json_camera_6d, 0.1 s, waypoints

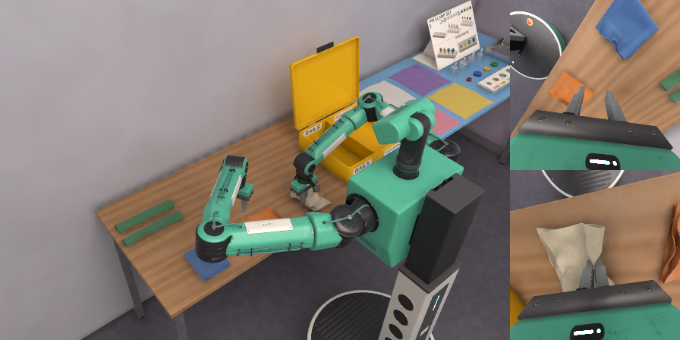R 207 123 2083, 5 72 69, -79 45 -42, 5. L -64 139 1834, 2 73 68, -92 -25 29, 40. Base. Camera 1519, -1 -74 -67
{"right": {"position": [0.207, 0.123, 2.083], "rotation": [0.614, 0.527, -0.588, -0.788, 0.454, -0.416], "gripper": 0.005}, "left": {"position": [-0.064, 0.139, 1.834], "rotation": [-0.384, 0.633, -0.672, -0.923, -0.249, 0.293], "gripper": 0.040}, "base": [0.000, 0.000, 0.000]}

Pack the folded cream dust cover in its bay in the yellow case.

{"right": {"position": [0.209, 0.112, 2.073], "rotation": [0.612, 0.530, -0.588, -0.790, 0.453, -0.414], "gripper": 0.000}, "left": {"position": [-0.064, 0.138, 1.834], "rotation": [-0.393, 0.629, -0.670, -0.919, -0.256, 0.299], "gripper": 0.040}, "base": [0.000, 0.000, 0.000]}
